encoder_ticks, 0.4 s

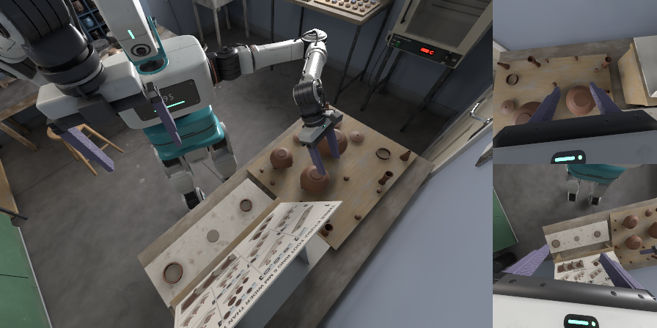R joints 151 -2 -134 47 -20 110 -144, 437 -54 497, 0 0 -100, 0 100 0, 128. L joints 97 82 -89 121 68 -83 -116, 471 426 190, 45 20 -87, 42 -91 1, 74. Torso joints 368. Base. Camera 766 70 836, -53 13 -84, 37 93 -9
3770,2020,529,2582,1822,3294,415,128,3157,2983,1030,3425,2827,1106,732,74,368,0,0,2048

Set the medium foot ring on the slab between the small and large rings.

3770,2019,529,2582,1821,3295,415,128,3117,3070,1041,3320,2812,1152,664,74,368,0,0,2048
